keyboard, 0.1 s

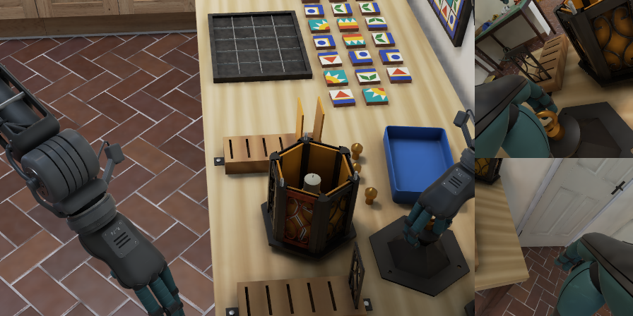R -125 747 510, 1 100 0, 77 -1 -63, 96, tips 15 -12 123, 21 106 124, 4 106 125, -13 107 122. L 345 870 734, 0 100 -1, 82 0 57, 73, tips 15 -3 124, 23 -90 125, 6 -90 125, -10 -40 65. Base. Camera 1752, 0 69 72, 100 0 0

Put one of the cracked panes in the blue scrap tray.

L> a1 r21 w1
